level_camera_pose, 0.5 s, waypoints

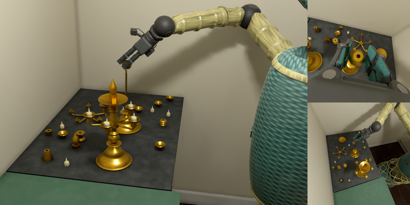R -106 445 1394, -69 70 17, 24 0 97, 42. Camera 772, 1 42 91, 100 -3 0
R473611599431570517524500597042

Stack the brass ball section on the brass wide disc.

R472614599431570517524500597031
